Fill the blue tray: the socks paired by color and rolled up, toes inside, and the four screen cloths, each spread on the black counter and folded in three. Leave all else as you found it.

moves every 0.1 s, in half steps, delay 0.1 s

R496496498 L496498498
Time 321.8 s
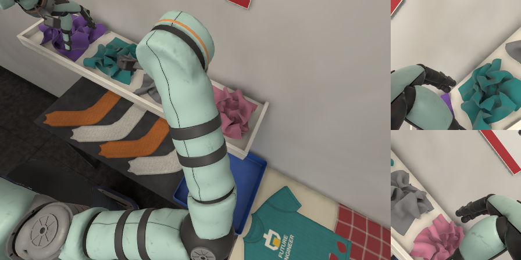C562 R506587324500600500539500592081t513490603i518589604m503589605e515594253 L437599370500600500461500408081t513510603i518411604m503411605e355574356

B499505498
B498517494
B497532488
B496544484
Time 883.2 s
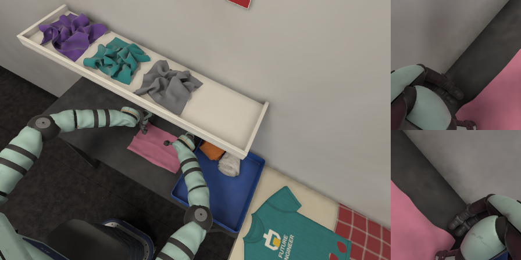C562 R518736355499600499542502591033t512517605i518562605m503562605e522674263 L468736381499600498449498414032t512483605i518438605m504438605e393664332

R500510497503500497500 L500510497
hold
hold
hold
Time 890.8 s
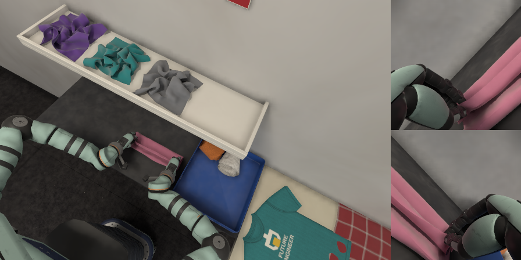C562 R505735329519591536542460581000t514540602i517546605m504543603e537684242 L454735355519591536458541419000t511462602i519455605m505455604e370670334

hold
hold
R502498499
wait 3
R499496496497500503500t502519490i499483492m500495498 L497496497497500503500t505480490i498516492m499507497
R498494494491500505500t501508497i500491496m500499500 L496494495491500505500t503491496i498508496m499502499
R498492494490500506500t499492502i500503500m499508502 L498494494490500506500t502507502i499496500m499495501
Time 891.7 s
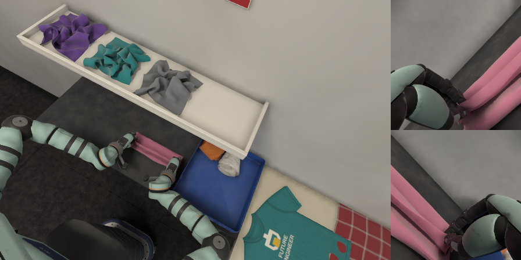C562 R505735329518592535543461582000t514540602i517546605m504543603e537684242 L454735355518592535457540419000t511462602i518455605m504455604e370669334

R498492494491500505500t499490503m500506502e502484509 L498494494490500506500t502509503i500495501
R498494494491500505500t498482503i499508500m500513502 L498494494488500505500t503516502i500489500m501490501
R496494493488500505500t499489502i499503500m500505501 L496494493488500505500t502509502i500494501m500496501
R494494490488500505500t500491500i500507500m500507500 L493494488491500505500t501509500i500493500m500493500
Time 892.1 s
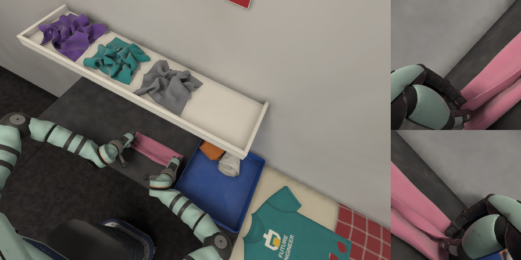C562 R504734327514595527544470585011t513528605i518551605m504552605e538680243 L453734354514596526456530415013t513473604i517448605m503448605e370666334

R491494484491500505500t500499500i500501500m500501500 L491494484491500505500t500502500i500498500m500498500
R490494479493500504500t500496500i500505500m500504500 L490494482491500505500t499504500i500497500m500496500
R489496481493500504500t500499500i500502500m500501500 L489494481493500504500t499501500m500498500e503488500
R490496482491500505500t500497500i500504500m500503500 L490496479493500504500t500502500i500497500m500497500
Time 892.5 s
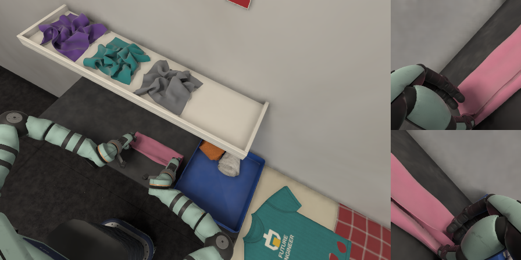C562 R502734324511597520545477586020t512523605i517555605m504556605e539679243 L451734350511597520455522414022t513478604i517444605m503443605e370663335

R490494482491498505500t500499500i500502500m500501500 L490494482491502505500t500502500
R496484485491490505500t500497500i500502500m500503500 L491484489492510506500
R502474490490482503500m500502500 L492474496491518508500t500502500i500499500m500499500
R502470493488478505500i500502500m500502500 L493472498488522507500i500499500m500499500
